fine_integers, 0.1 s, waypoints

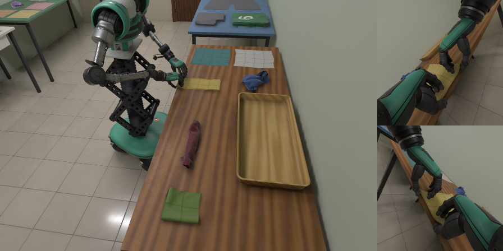R 342 -115 788, 28 22 -94, 74 58 35, 20, tips 15 30 124, 21 64 125, 4 66 125, -13 63 122, -28 65 109. L 345 -19 788, 27 -21 -94, -74 58 -34, 23, tips 15 -28 124, 21 -66 125, 4 -67 125, -12 -64 121, -28 -66 109. Base. Camera 644 -1498 1680, -13 74 -66, 99 14 -3
34205,-11528,78836,12937,26491,4812,1987,1517,3020,12409,2126,6421,12532,421,6592,12513,-1288,6285,12201,-2801,6478,10922,34474,-1907,78811,-12931,26529,-4706,2284,1500,-2847,12410,2109,-6556,12519,385,-6707,12494,-1249,-6431,12147,-2797,-6641,10927,0,0,0

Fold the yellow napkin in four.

33979,-11358,78836,12843,26315,5121,0,1740,5255,11656,2066,5344,12223,409,5933,12311,-1287,6095,12198,-2793,6296,10922,34297,-2026,78861,-12848,26350,-5136,1410,1504,-3216,12420,2110,-6114,12538,386,-6263,12497,-1246,-6015,12148,-2760,-6221,10927,-8,-37,-4
